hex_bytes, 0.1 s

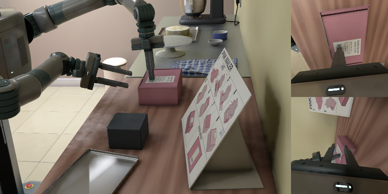R -101 490 1383, 92 35 17, -35 93 3, 40. L -7 531 1515, 6 99 -12, 99 -8 -15, 0. Base. Camera 619, -2 38 93, 100 6 0

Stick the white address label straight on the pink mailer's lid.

800800800800800800AFC7F780E78A800800800FFF800800800
